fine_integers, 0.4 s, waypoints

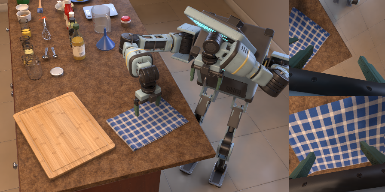R 541 -235 87, 0 0 -100, -89 45 0, 110. L 432 -14 264, 0 0 -100, 0 100 0, 110. Camera 1617 272 1273, -66 -32 -68, -47 88 3
54075,-23523,8745,-16491,26691,13,11000,43187,-1445,26404,-18,31414,-16,11000

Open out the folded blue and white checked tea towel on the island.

54054,-23536,1026,-16482,26698,35,11000,43207,-1469,26383,-14,31418,-20,11000
